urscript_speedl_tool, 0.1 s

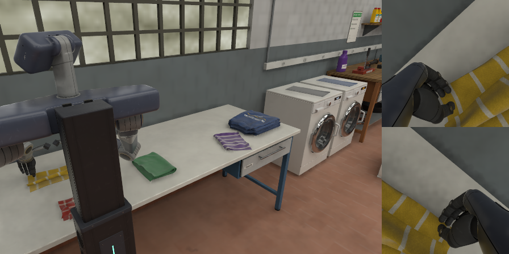R -660 771 1298, 2 100 -1, -58 2 82, 3, tips 16 40 122, 21 57 124, 4 59 125, -13 59 121, -28 61 110. L -830 771 1163, 1 100 -2, 58 -2 -82, 16, tips 15 -31 124, 21 -62 125, 4 -63 125, -12 -64 121, -27 -66 109. Base. Camera 1611, 0 40 92, 100 0 0

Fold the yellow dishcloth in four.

speedl(in_tool([0.006, 0.002, 0.025, 0.00, 0.00, 0.00]), a=5) # right
rq_move(241) # right
set_thumb([-0.004, -0.020, 0.008]) # right
set_index([0.000, 0.006, 0.013]) # right
set_middle([0.000, 0.000, 0.000]) # right
set_ring([0.000, 0.000, 0.000]) # right
set_little([0.000, 0.000, 0.000]) # right
speedl(in_tool([0.002, -0.002, 0.027, 0.00, 0.00, 0.00]), a=5) # left
rq_move(210) # left
set_thumb([0.000, 0.000, 0.000]) # left
set_index([0.000, 0.000, 0.000]) # left
set_middle([0.000, 0.000, 0.000]) # left
set_ring([0.000, 0.000, 0.000]) # left
set_little([0.000, 0.000, 0.000]) # left
set_base([0.000, 0.000, 0.00])
